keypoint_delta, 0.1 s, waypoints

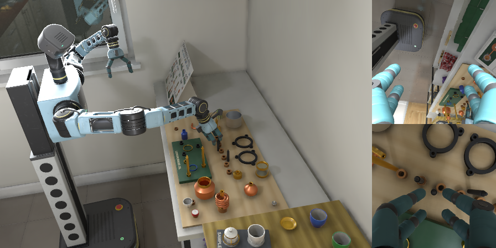R 53 1018 1329, 30 94 16, 48 -1 -88, 23, tips 19 -19 131, 19 20 131, -19 20 131, -19 -20 131. L -421 852 1743, 13 94 -32, 93 0 38, 99, tips 19 58 131, 19 -57 131, -19 -57 131, -19 57 131. Base. Camera 1110, -4 57 82, 100 8 0

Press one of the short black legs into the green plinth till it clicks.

R500515500502500496497500504t500499500i500500500m500499500r500500500 L500500500503500501494500499t500500500i500500500m500500500r500500500
